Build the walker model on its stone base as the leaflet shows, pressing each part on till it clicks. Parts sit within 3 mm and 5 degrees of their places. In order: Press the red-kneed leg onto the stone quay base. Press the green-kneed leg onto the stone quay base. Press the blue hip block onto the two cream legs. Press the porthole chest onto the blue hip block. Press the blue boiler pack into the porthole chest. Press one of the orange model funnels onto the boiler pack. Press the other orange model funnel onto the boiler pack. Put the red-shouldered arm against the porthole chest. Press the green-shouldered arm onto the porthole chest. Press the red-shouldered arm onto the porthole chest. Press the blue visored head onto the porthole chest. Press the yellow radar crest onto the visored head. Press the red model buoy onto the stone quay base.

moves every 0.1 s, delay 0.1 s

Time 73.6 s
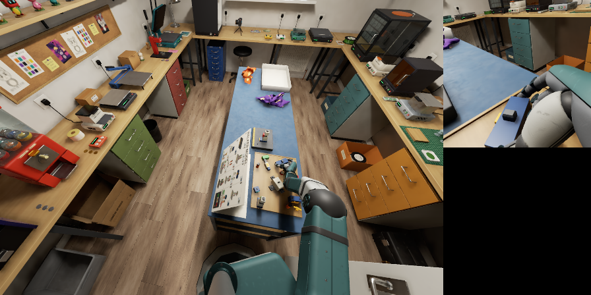C556 R604715371471568568592500540053t515501624i515595625m506543570e576609276 E577555

R500497503480486489500
R500497504481484489500
R500497504483483489500t499504501
R500498503485482488500
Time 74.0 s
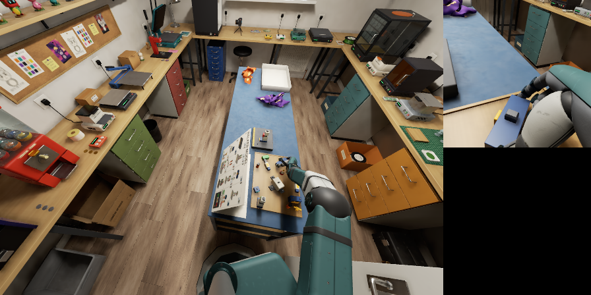C556 R604715372472587541582500557053t516501624i515595625m506543570e575606276 E577555

R499498503487481488500
R499499503489481487500
R499499503490481487500
R498499502492482488500
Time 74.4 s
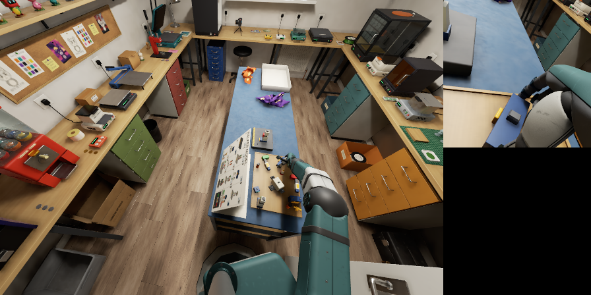C556 R605715372481597516564499577053t515501624i515594625m506543570e575607277 E577555

R498500502493483490500
R499500501495486491500
R499499501497489493500
R499499500498494496500
